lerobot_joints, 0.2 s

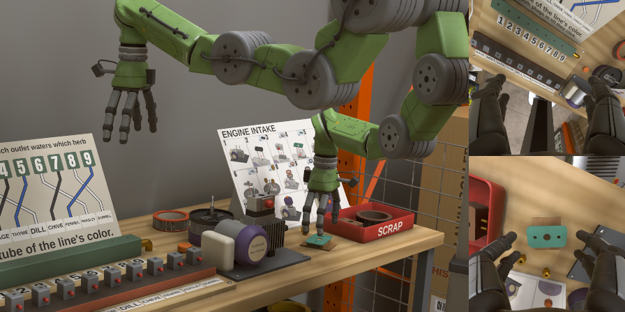R joints 38 -25 50 65 144 110 16, 350 -409 59, 0 0 -100, -1 100 0, 94, tips 19 -55 146, 18 55 146, -18 55 147, -18 -55 147. L joints -15 34 50 25 125 141 -122, 628 51 329, 0 0 -100, 14 -99 0, 126, tips 18 74 147, 18 -74 147, -18 -74 147, -18 74 147. Torso joints 848. Base. Camera -260 1416 635, 42 -88 -21, -90 -44 5
{"right_j1.pos": 38.2, "right_j2.pos": -24.7, "right_j3.pos": 50.2, "right_j4.pos": 65.0, "right_j5.pos": 144.4, "right_j6.pos": 110.0, "right_j7.pos": 15.8, "right_grip.pos": 75, "right_thumb_x.pos": 18.9, "right_thumb_y.pos": -55.4, "right_thumb_z.pos": 146.1, "right_index_x.pos": 18.4, "right_index_y.pos": 54.9, "right_index_z.pos": 146.5, "right_middle_x.pos": -18.4, "right_middle_y.pos": 55.3, "right_middle_z.pos": 146.6, "right_ring_x.pos": -18.4, "right_ring_y.pos": -55.0, "right_ring_z.pos": 146.6, "left_j1.pos": -15.1, "left_j2.pos": 33.8, "left_j3.pos": 50.5, "left_j4.pos": 25.5, "left_j5.pos": 124.9, "left_j6.pos": 141.2, "left_j7.pos": -121.7, "left_grip.pos": 100, "left_thumb_x.pos": 18.4, "left_thumb_y.pos": 74.0, "left_thumb_z.pos": 146.6, "left_index_x.pos": 18.4, "left_index_y.pos": -74.1, "left_index_z.pos": 146.5, "left_middle_x.pos": -18.4, "left_middle_y.pos": -74.1, "left_middle_z.pos": 146.5, "left_ring_x.pos": -18.4, "left_ring_y.pos": 74.1, "left_ring_z.pos": 146.5, "t1.pos": 847.5, "forward.pos": 0.0, "left.pos": 0.0, "turn_left.pos": 0.0}

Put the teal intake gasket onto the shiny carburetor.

{"right_j1.pos": 38.0, "right_j2.pos": -22.4, "right_j3.pos": 46.5, "right_j4.pos": 63.2, "right_j5.pos": 146.6, "right_j6.pos": 105.6, "right_j7.pos": 18.1, "right_grip.pos": 75, "right_thumb_x.pos": 18.8, "right_thumb_y.pos": -55.6, "right_thumb_z.pos": 146.1, "right_index_x.pos": 18.4, "right_index_y.pos": 54.9, "right_index_z.pos": 146.5, "right_middle_x.pos": -18.4, "right_middle_y.pos": 55.7, "right_middle_z.pos": 146.6, "right_ring_x.pos": -18.4, "right_ring_y.pos": -55.8, "right_ring_z.pos": 146.4, "left_j1.pos": -15.1, "left_j2.pos": 33.9, "left_j3.pos": 50.3, "left_j4.pos": 25.4, "left_j5.pos": 125.0, "left_j6.pos": 141.1, "left_j7.pos": -121.6, "left_grip.pos": 100, "left_thumb_x.pos": 18.4, "left_thumb_y.pos": 74.0, "left_thumb_z.pos": 146.6, "left_index_x.pos": 18.4, "left_index_y.pos": -74.1, "left_index_z.pos": 146.5, "left_middle_x.pos": -18.4, "left_middle_y.pos": -74.1, "left_middle_z.pos": 146.5, "left_ring_x.pos": -18.4, "left_ring_y.pos": 74.1, "left_ring_z.pos": 146.5, "t1.pos": 847.5, "forward.pos": 0.0, "left.pos": 0.0, "turn_left.pos": 0.0}
